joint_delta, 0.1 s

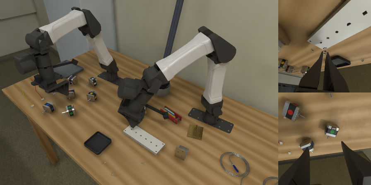R joints -1 20 79 77 87 0, 397 -298 127, 7 6 -100, 1 100 6, 75. L joints 39 7 114 33 78 -23, 330 56 56, 20 -44 -88, 90 43 -1, 9. Camera 776 402 676, -64 -45 -62, -57 82 -1

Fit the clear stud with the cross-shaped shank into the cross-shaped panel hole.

L505505509501545558491
